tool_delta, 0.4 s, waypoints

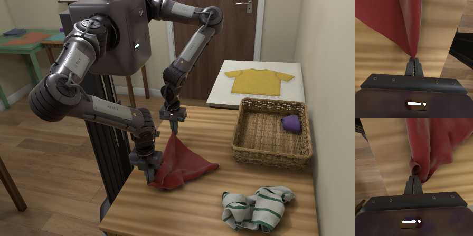R -159 759 773, 0 100 0, 95 0 -30, 2. L -70 759 1059, 0 100 0, -95 0 30, 2. Base. Camera 820, -4 54 84, 100 8 0

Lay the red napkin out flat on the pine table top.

R500464533500500500498 L500536533500500500498 B500500500
